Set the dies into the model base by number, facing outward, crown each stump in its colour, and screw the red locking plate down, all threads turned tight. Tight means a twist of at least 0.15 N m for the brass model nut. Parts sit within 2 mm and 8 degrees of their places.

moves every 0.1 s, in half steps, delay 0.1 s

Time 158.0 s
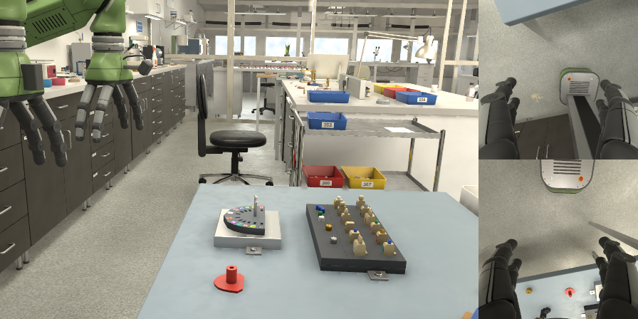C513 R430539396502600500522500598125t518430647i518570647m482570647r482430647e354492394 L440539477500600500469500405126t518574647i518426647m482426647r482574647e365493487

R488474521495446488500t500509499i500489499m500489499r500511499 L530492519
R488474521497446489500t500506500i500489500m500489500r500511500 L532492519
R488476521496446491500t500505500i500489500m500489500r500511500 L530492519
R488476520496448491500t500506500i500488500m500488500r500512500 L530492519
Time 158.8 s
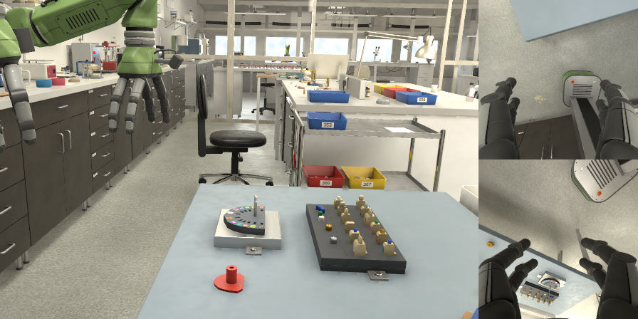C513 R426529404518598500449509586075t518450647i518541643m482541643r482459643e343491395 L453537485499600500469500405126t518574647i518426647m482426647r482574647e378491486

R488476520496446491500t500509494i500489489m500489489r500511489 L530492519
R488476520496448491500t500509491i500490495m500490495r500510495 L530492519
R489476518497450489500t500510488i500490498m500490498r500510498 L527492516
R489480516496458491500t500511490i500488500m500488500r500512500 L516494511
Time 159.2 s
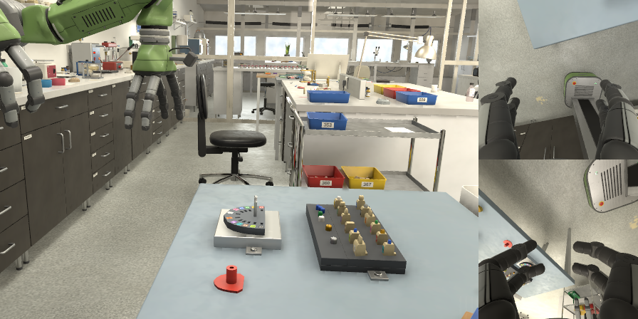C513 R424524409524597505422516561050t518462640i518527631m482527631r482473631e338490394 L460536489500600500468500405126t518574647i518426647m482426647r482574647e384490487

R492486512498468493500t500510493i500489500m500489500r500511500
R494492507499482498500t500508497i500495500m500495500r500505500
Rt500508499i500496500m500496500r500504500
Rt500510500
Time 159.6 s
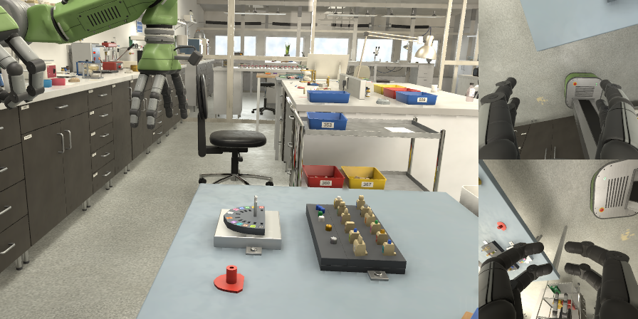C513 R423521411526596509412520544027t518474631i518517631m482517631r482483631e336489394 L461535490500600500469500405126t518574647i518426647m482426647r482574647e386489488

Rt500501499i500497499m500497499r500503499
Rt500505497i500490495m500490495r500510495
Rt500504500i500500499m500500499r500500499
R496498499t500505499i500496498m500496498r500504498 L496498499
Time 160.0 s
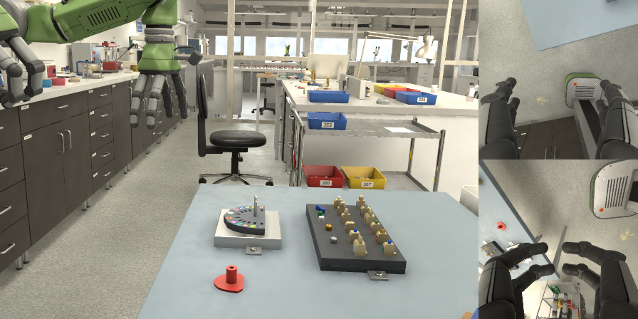C513 R423521411526596509412519544015t518480629i518511629m482511629r482489629e336489394 L462535490500600500469500405126t518574647i518426647m482426647r482574647e386489488

Rt500509497i500492496m500492496r500508496 L496496499
Rt500502500i500503502m500503502r500497502
hold
Ri500508504
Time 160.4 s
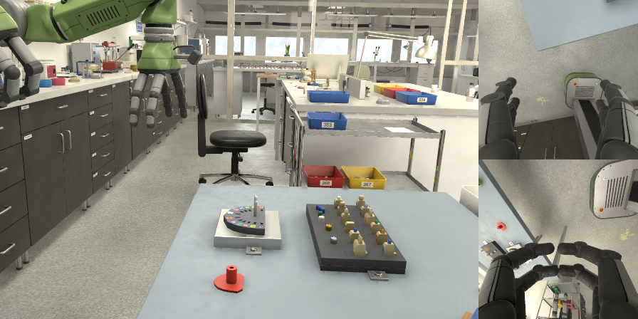C513 R423521411526596509412519544006t518487629i518509628m482509628r482491628e336489394 L461535490500600500469500405126t518574647i518426647m482426647r482574647e386489488

Rt500499501
B502500501
B508500505
B516499512
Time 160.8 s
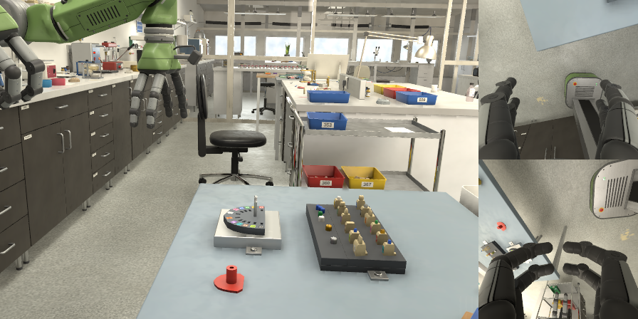C513 R423521411526596509412520544013t518485630i518515631m482514630r482486630e336489394 L462535490500600500469500405126t518574647i518426647m482426647r482574647e386489487

B525499518
B533499524
B541499529
B547499534
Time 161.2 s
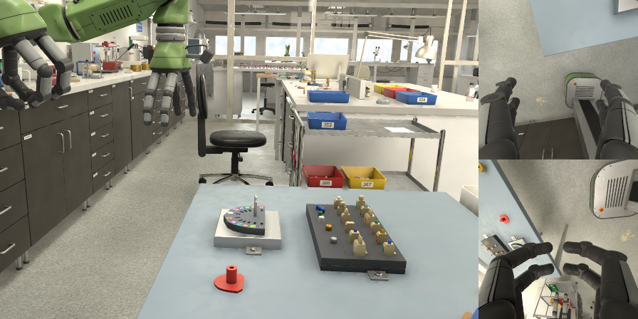C513 R435521413526596510410520539013t518485630i518515631m482514630r482486630e347489391 L468534494500600500474500403126t518574647i518426647m482426647r482574647e393489487

L502502499 B552500537
B557500540
B559500542
B560499543
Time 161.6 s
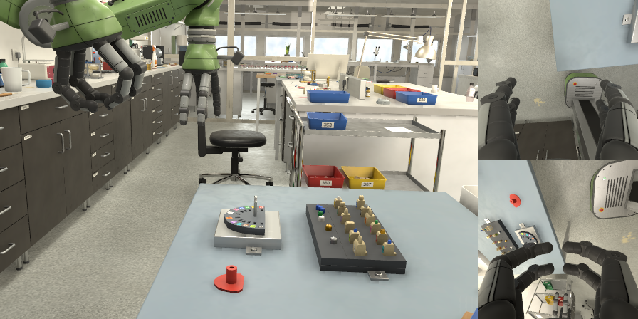C513 R459521418524596513406520529013t518485630i518515631m482514630r482486630e373489387 L484535502500600500485500401126t518574647i518426647m482426647r482574647e408489487

B560499543
B559499542
R496498499 B557500540
B552500537
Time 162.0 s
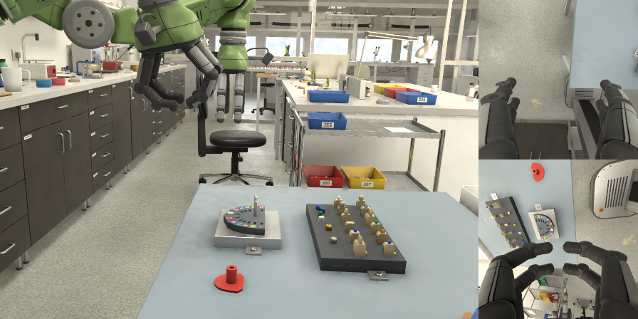C513 R486521426522596516403519518013t518485630i518515631m482514630r482486630e403489386 L500535513500600500497500400126t518574647i518426647m482426647r482574647e426489489

B548499534
B541499530
B534499524
B526500519
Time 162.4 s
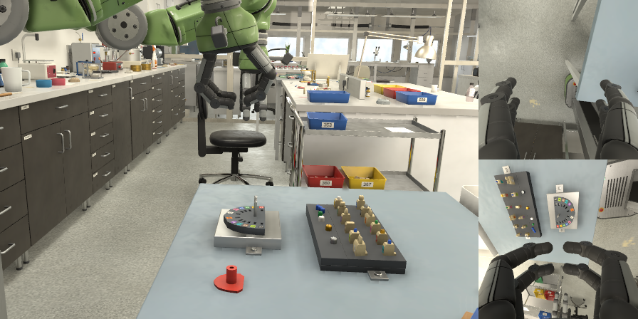C513 R505521436520596518402519508013t518485630i518515631m482514630r482486630e427489387 L511535523500600500506500400126t518574647i518426647m482426647r482574647e440489493

B518499513
B509500507
hold
hold
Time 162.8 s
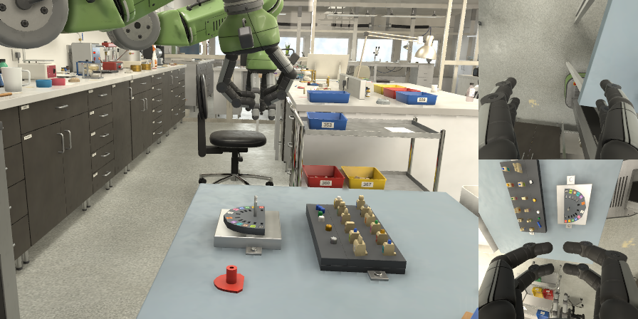C513 R511521439520596518402519505013t518485630i518515631m482514630r482486630e437489388 L514535527500600500509500400126t518574647i518426647m482426647r482574647e446489494

hold
hold
hold
hold
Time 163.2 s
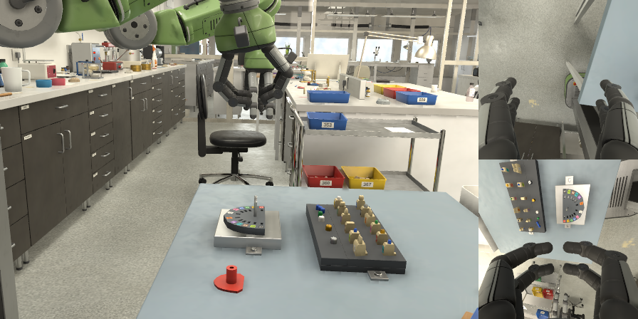C513 R510521439520596518402520505013t518485630i518515631m482514630r482486630e437489389 L513535527500600500509500400126t518574647i518426647m482426647r482574647e446489495

hold
R496498499
hold
hold
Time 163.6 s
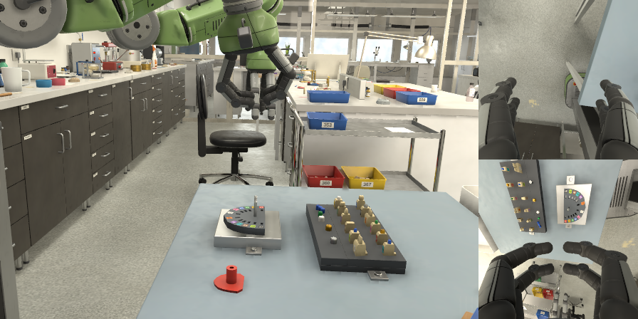C513 R511521439520596518402519505013t518485630i518515631m482514630r482486630e438489389 L514535527500600500509500400126t518574647i518426647m482426647r482574647e446489495

hold
hold
hold
hold
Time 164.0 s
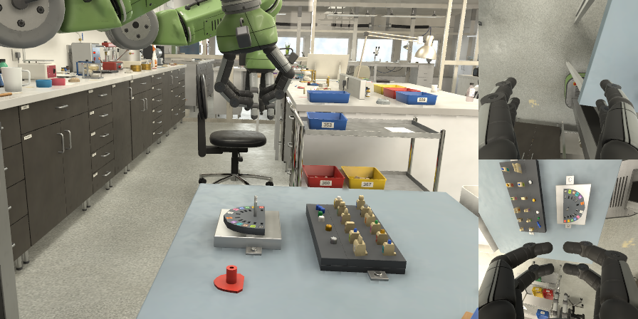C513 R511521439520596518402519505013t518485630i518515631m482514630r482486630e438489389 L514535527500600500509500400126t518574647i518426647m482426647r482574647e446489495

hold
hold
hold
hold
hold
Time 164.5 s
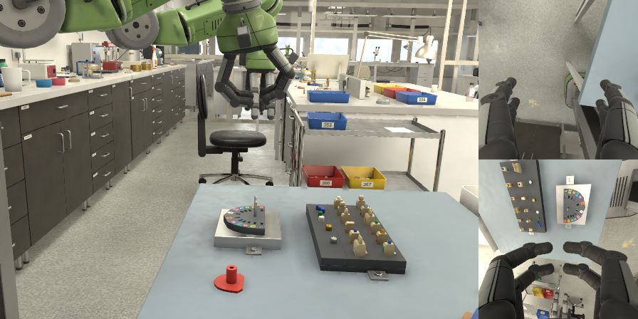C513 R511521439520596518402519505013t518485630i518515631m482514630r482486630e438489389 L514535527500600500509500400126t518574647i518426647m482426647r482574647e446489495

hold
hold
R508512488498486501500
R517526478497472503500
R525536472495464503500
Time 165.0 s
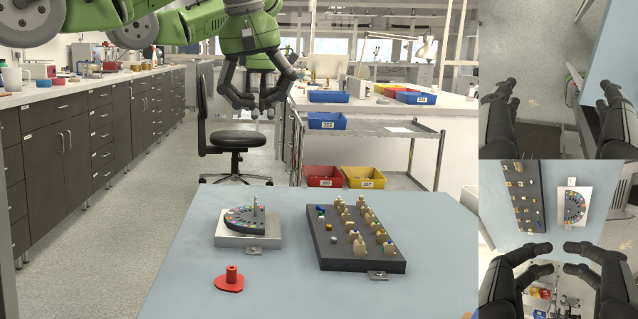C513 R512523438518597519402519499013t518485630i518515631m482514630r482486630e438489389 L514535527500600500509500400126t518574647i518426647m482426647r482574647e446489495

R527538470495460503500
R528540468495460503500
R528540468495460503500
R526538468493460502500
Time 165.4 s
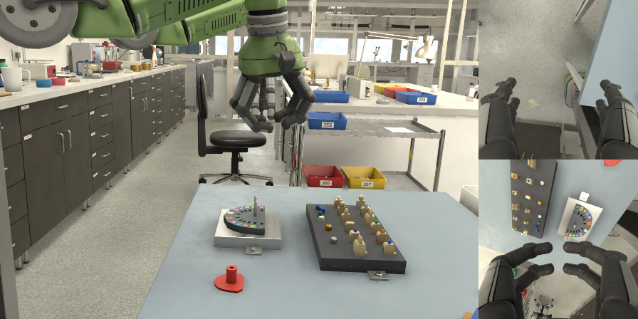C513 R517531432510598519405516471013t518485630i518515631m482514630r482486630e442489390 L514535527500600500509500400126t518574647i518426647m482426647r482574647e446489495

R526538468493460504500
R526538468495460505500
R528538468495460503500
R528538466493460502500
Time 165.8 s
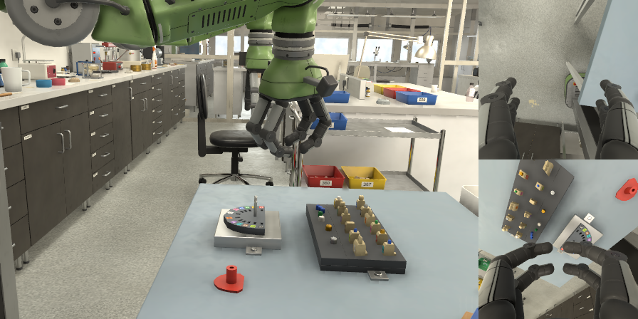C513 R523539426501599517417511445013t518485630i518515631m482514630r482486630e448488391 L514535527500600500509500400126t518574647i518426647m482426647r482574647e446489495

R528536466493460502500
R528536466495460503500
R528538466495460503500
R528538466493460502500
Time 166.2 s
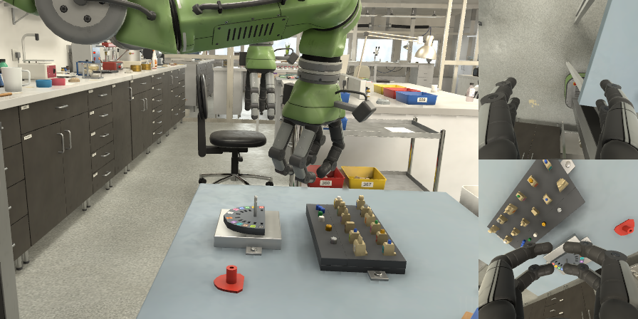C513 R529547419494599513436506423013t518485630i518515631m482514630r482486630e456487392 L514535527500600500509500400126t518574647i518426647m482426647r482574647e446489495

R525540470493460502500
R520546474495460503500
R512552480496462501500
R505554489496474501500
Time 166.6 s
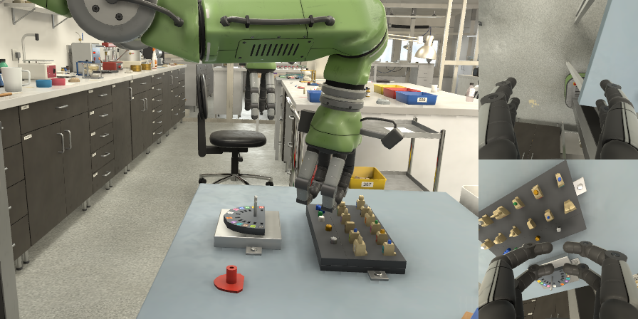C513 R534557413489599507460502408013t518485630i518515631m482514630r482486630e465487393 L514535527500600500509500400126t518574647i518426647m482426647r482574647e446489495

R500552494498486499500
R499542498
R496530499
R498514499
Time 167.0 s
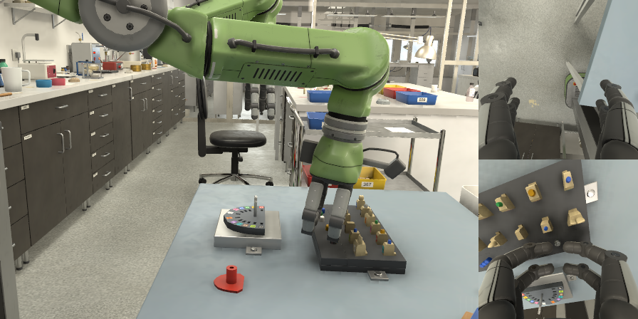C513 R535567412488599504469500405013t518485630i518515631m482514630r482486630e468489393 L514535527500600500509500400126t518574647i518426647m482426647r482574647e446489494

R498504499
hold
hold
Rt500506500i500495500m500495500r500505500
hold
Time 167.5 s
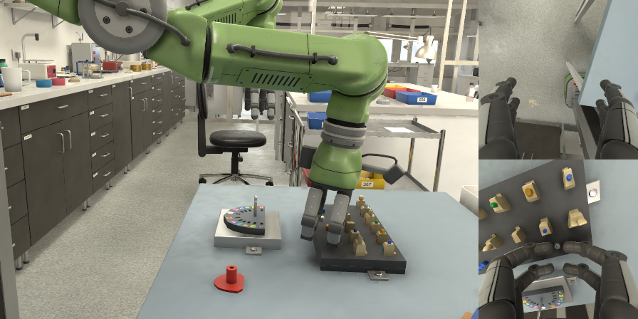C513 R535568412488599504469500405013t518485630i518515631m482514630r482486630e468490393 L514535527500600500509500400126t518574647i518426647m482426647r482574647e446489495

Ri500495500m500495500r500505500
Rt500504500i500495500m500495500r500505500
Rt500499500i500499500m500495500r500505500
Ri500500499m500495500r500505500
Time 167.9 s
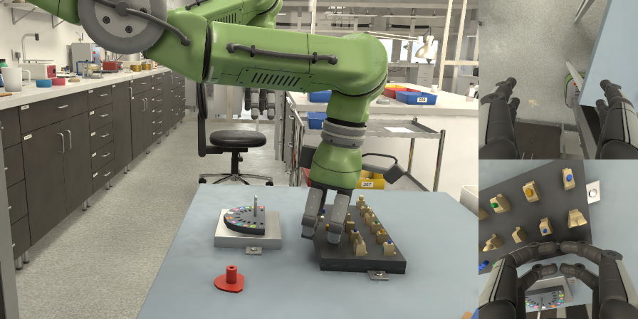C513 R535568412489599504469500405004t518491631i518511632m482508631r482492631e468490393 L514535527500600500509500400126t518574647i518426647m482426647r482574647e446489495

Rt500501498i500496497m500498498r500502498
Rt500504498i500493497m500496497r500504497
R499496496i500493497
R499492487
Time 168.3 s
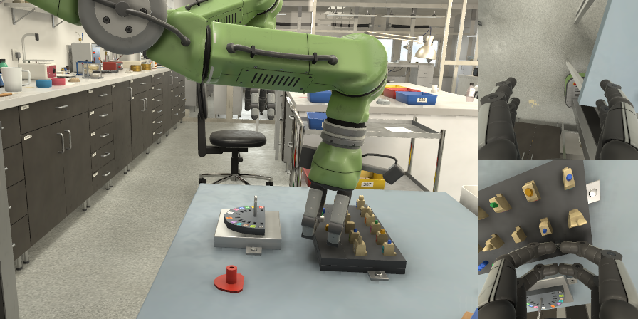C513 R535568412488599504469500405004t518490631i518510631m482506630r482494630e468490393 L514535527500600500509500400126t518574647i518426647m482426647r482574647e446489495

R501492484
R498500485
R499506489
hold
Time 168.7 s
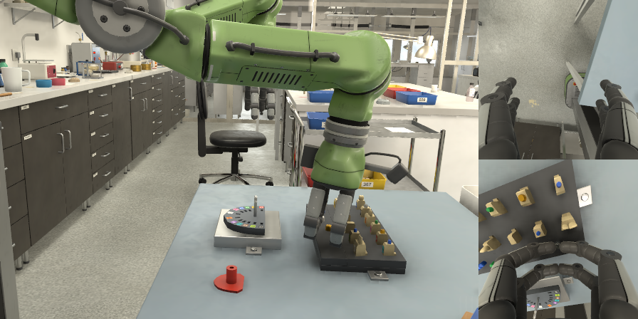C513 R535567409489599504469500405004t518490631i518510631m482506630r482494630e467490393 L514535527500600500509500400126t518574647i518426647m482426647r482574647e446489495

hold
hold
Rt500502499i500496498m500498499r500502499
Rt500500499i500499500m500499500r500501500
Rt500499500i500501500m500501500r500499500
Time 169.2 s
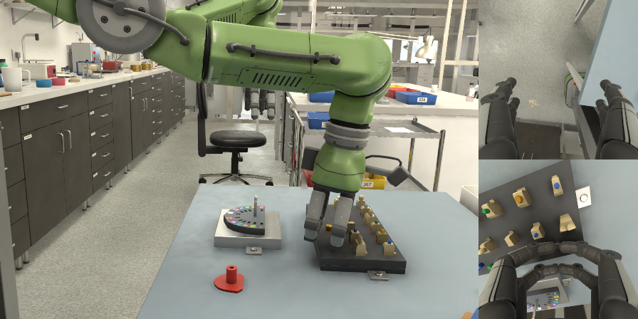C513 R535568409488599504469500405004t518490631i518510631m482506630r482494630e468490392 L514535527500600500509500400126t518574647i518426647m482426647r482574647e446489495

Rt500498500i500502500m500502500r500498500
Rt500497500i500503500m500503500r500497500
Rt500495500i500505500m500507500r500493500
Rt500497500
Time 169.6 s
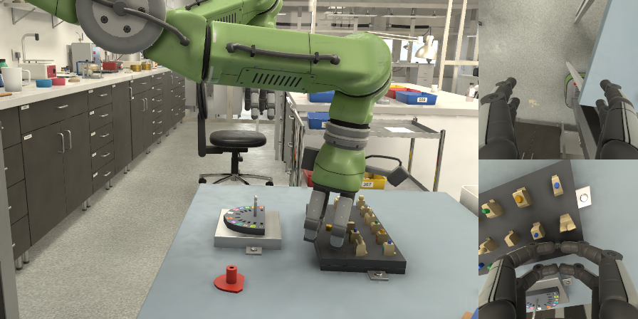C513 R535568409488599504469500405007t518488631i518511631m482508630r482492630e468490392 L514535527500600500509500400126t518574647i518426647m482426647r482574647e446489495

hold
hold
Rm500501500r500499500
R496488499
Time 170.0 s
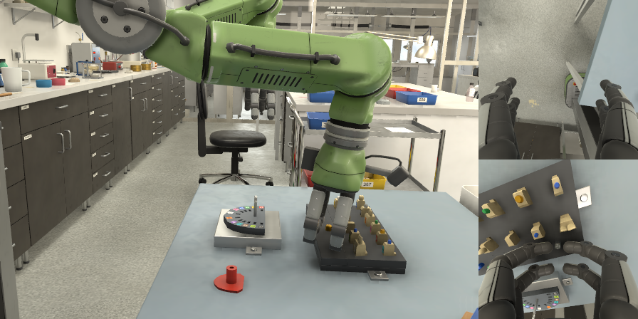C513 R535568409488599504469500405014t518485631i518515631m482514630r482486630e468490392 L514535527500600500509500400126t518574647i518426647m482426647r482574647e446489495

R496468499
R498448499
R500438500
R498448499
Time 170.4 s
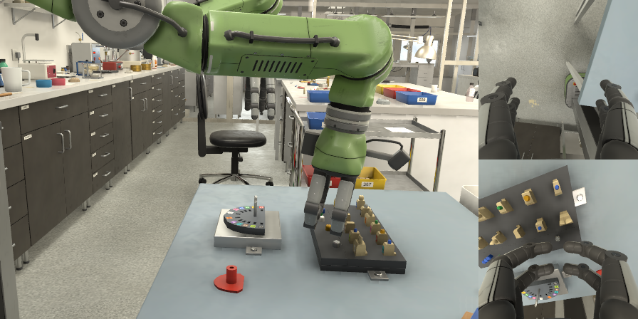C513 R535561409489599504469501405014t518485631i518515631m482515630r482485630e467488392 L514535527500600500509500400126t518574647i518426647m482426647r482574647e446489495

R498472499
hold
hold
hold
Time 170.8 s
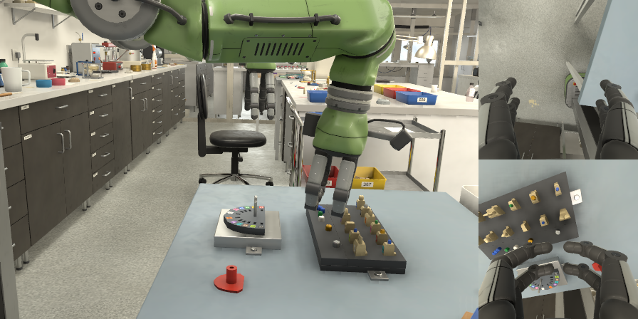C513 R535556409489599504469500405014t518485631i518515631m482515630r482485630e466486392 L514535527500600500509500400126t518574647i518426647m482426647r482574647e446489495

Rt500497506i500494502m500494502r500504502
Rr500489505
Ri500494502m500494502
Rt500498503i500494502m500494502r500488505
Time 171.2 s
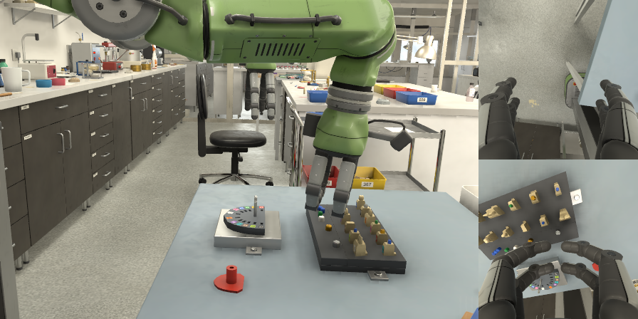C513 R535556409488599504469500405013t518482636i518511633m482510632r482482634e466486392 L514535527500600500509500400126t518574647i518426647m482426647r482574647e446489495

Rt500499502i500494501m500494501r500487503
Ri500494501m500494501r500487503
Ri500494501m500494501r500487502
Ri500494501m500494501r500487502
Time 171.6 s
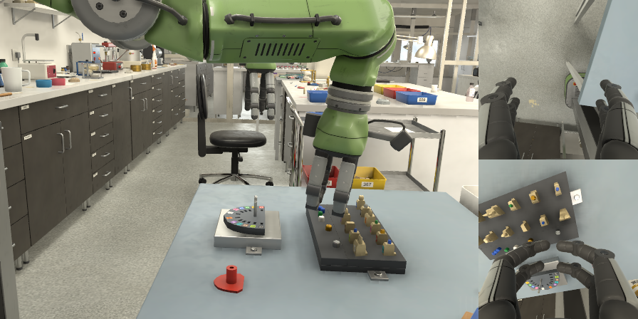C513 R535556409488599504469500405008t518481639i518505635m482504634r482467638e466486392 L514535527500600500509500400126t518574647i518426647m482426647r482574647e446489495

Ri500494501m500494501r500486501
Ri500495501m500496501r500486500
Ri500498502m500499502r500489500
Ri500500502m500501503r500492500
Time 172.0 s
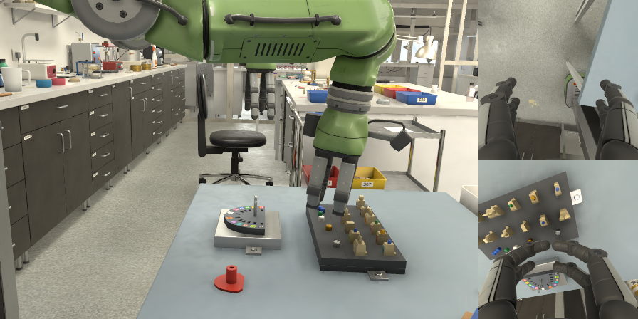C513 R535556409488599504469500405002t518481639i518499636m482498636r482451639e466486392 L514535527500600500509500400126t518574647i518426647m482426647r482574647e446489495

R498496499i500502503m500502503r500494501
R498482506i500502503m500503503r500495501
R499470516500504500500i500502503m500503503r500496501
R504476530502518499500t500499501i500502503m500503503r500496501
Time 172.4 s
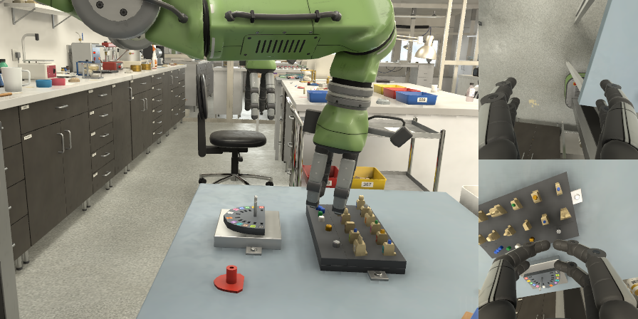C513 R535554410489599504469500405003t518481639i518501640m482501639r482443640e466486392 L514535527500600500509500400126t518574647i518426647m482426647r482574647e446489495

R507488541505532497500t500497503i500503503m500503503r500496501
R507496548505538497500t500496504i500503503m500503503r500496501
R508498552505540495500t500495505m500503503r500495501
R509500550505540495500t500495504m500503503r500495500
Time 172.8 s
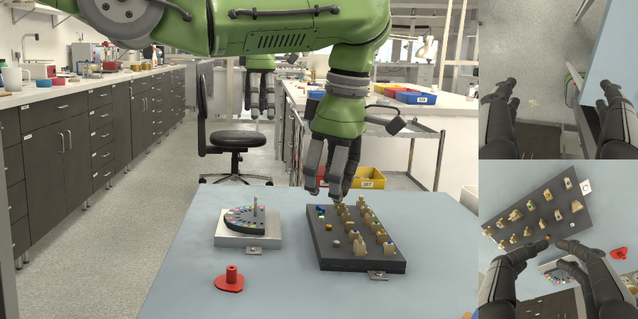C513 R537551419492599509449503414010t518478642i518504644m482504643r482438641e467486394 L514535527500600500509500400126t518574647i518426647m482426647r482574647e446489495

R507500548505540495500t500494503m500503503r500495500e499506510
R507498548507540496500t500495502r500495500
R507498550507540496500r500496500
R509500548505540495500t500499501r500496500
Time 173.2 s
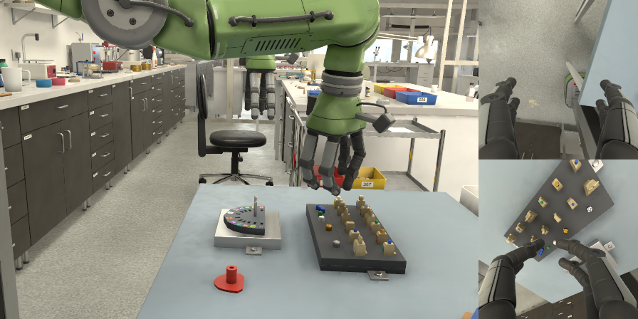C513 R539551429498599514427508432017t518471646i518504644m482508646r482432642e467488396 L514535527500600500509500400126t518574647i518426647m482426647r482574647e446489494

R509500548505540495500r500496500
R510500546505540495500r500496500
R510500546507540496500r500496500
R510498546508540494500r500496500
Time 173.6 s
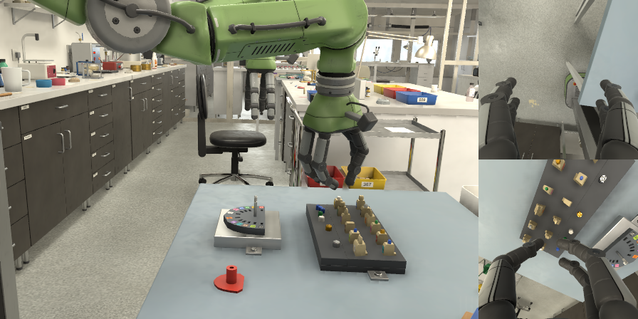C513 R542552440505598517411512456018t518471647i518504644m482508646r482427642e467490399 L514535527500600500509500400126t518574647i518426647m482426647r482574647e446489494

R508500546505540495500r500495499
R508502546505540495500r500495499
R508508544505540495500r500495499
R509520534507540496500r500495499
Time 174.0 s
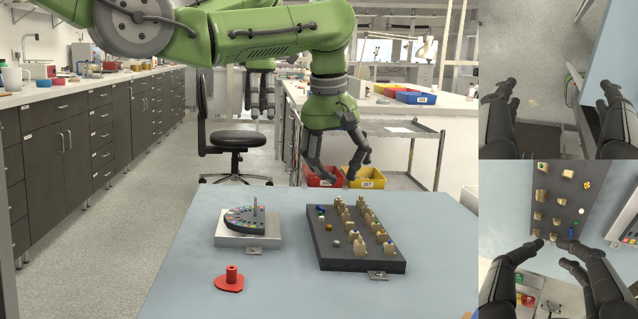C513 R544552449513597518403517483018t518471647i518504644m482508646r482422641e467491402 L514535527500600500509500400126t518574647i518426647m482426647r482574647e446489494

R506530523505536495500r500496499
R503542511505526497500r500495499
R501546504503514497500r500495499
R499542498r500495498
